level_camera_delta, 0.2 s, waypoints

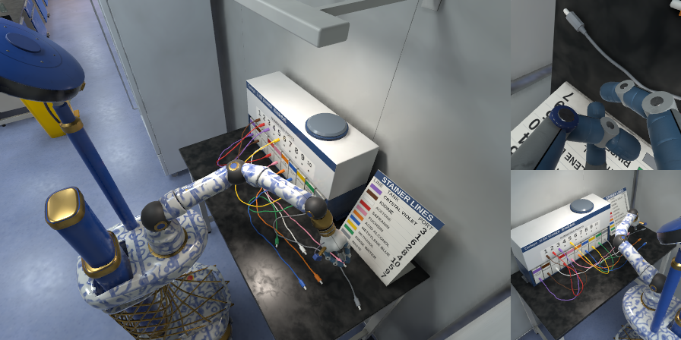R 285 956 485, 45 82 -35, -18 47 87, 21, tips 0 28 102, 12 7 146, -12 7 147. Base. Camera 1892, -2 70 71, 100 3 0

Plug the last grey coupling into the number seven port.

R521520462499512498499t500500500i500500500m499500500
